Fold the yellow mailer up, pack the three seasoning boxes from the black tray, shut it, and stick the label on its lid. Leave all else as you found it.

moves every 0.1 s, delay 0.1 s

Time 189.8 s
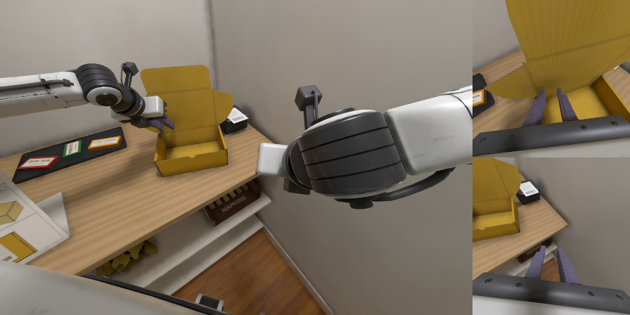C545 R526576317506578563599503487030e590492265 L432584371505578562599490505030e373527279 E513545

R501500500 L472500484500495500500 B505500475
L473500484500495500500 B504500476
L473500483499495500500 B504500476
L473500482499495500500 B505500476
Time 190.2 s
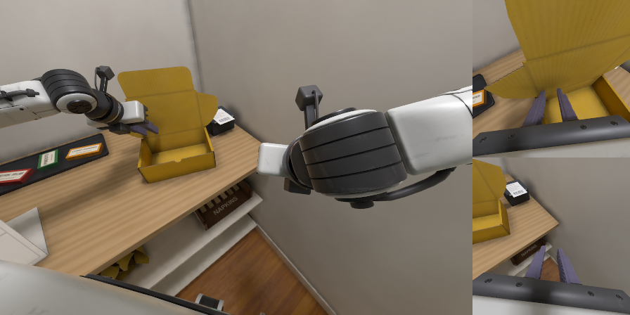C545 R526576317506578563599503487030e590492265 L420583364500578563599491512030e367533268 E513545

L474500482500495500500 B505500476
L475501482500495500500 B505500476
L475500481500495500500 B504500477
R499500500 L475500481500495500500e497518476 B504500478
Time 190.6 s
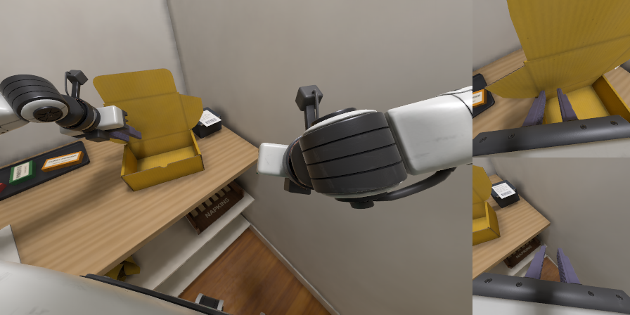C545 R526576317506578563599503487030e590492265 L409583356495578562598490519030e363540256 E513545

L476500481500495500500e498519477 B504500478
L477500482500495500500e499519477 B504500478
L478501481499495501500 B504500478
L479501481499495500500 B504499479
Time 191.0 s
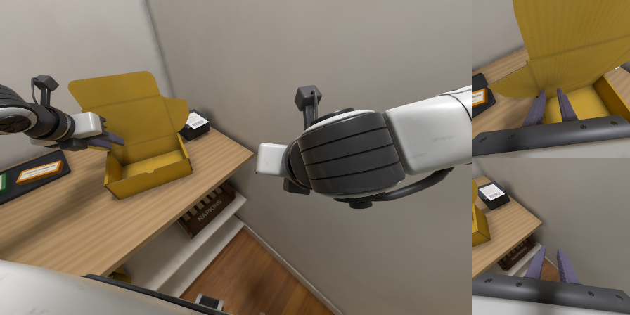C545 R526576317506578563599503486030e590492266 L398584347491578562596490527030e363549246 E513545

R499500500 L480500481500496500500 B504499480
L480500481500496500500 B504500480
R498500501 L480501481500496500500 B504501481
R498500501 L481501482500496500500e505513481 B504500482
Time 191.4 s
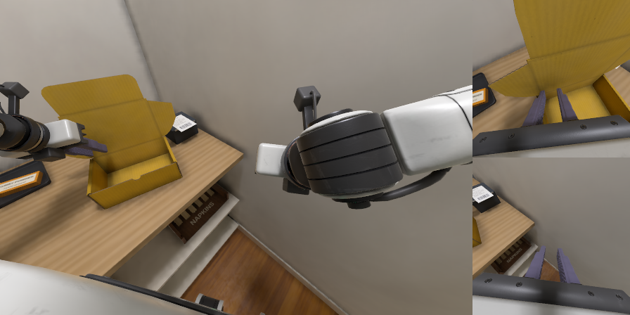C545 R525576317506578563599503486030e589492266 L389584339487578561594490533030e363555235 E513545

R498500500 L482500482499496501500e505514483 B503500483
R499500500500499500500 L484499483500496501500 B503500483
L485500483500496500500 B503500484
R499500500 L486501484499496500500 B503500485
